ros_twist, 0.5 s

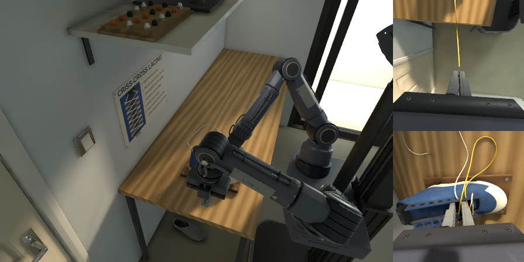R 485 -44 128, 36 -3 -93, -93 7 -36, 13. L 459 380 388, 5 -1 -100, -99 9 -5, 2. Base. Camera 363 818 1047, 21 -73 -65, -96 -28 0

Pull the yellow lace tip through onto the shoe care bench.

right_twist: {linear: {x: 0.000, y: 0.000, z: 0.000}, angular: {x: 0.00, y: 0.00, z: 0.00}}
right_gripper: {position: 0.013}
left_twist: {linear: {x: -0.030, y: 0.197, z: 0.135}, angular: {x: 0.57, y: -0.34, z: 0.03}}
left_gripper: {position: 0.003}
cmd_vel: {linear: {x: 0.000, y: 0.000}, angular: {z: 0.000}}
